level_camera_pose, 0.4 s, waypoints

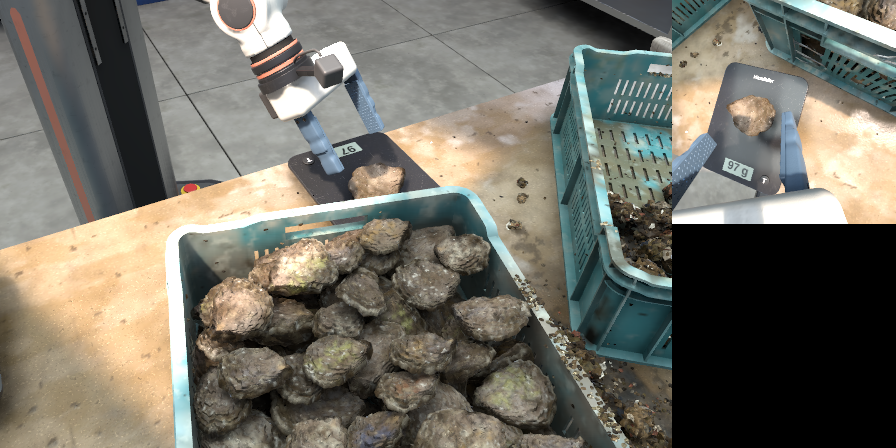R 5 442 583, 48 83 -29, -52 0 -86, 96. Camera 540, 1 68 73, 100 -2 0
R501610396548583471448500414096

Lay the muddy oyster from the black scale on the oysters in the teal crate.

R511626395550583474454500411096
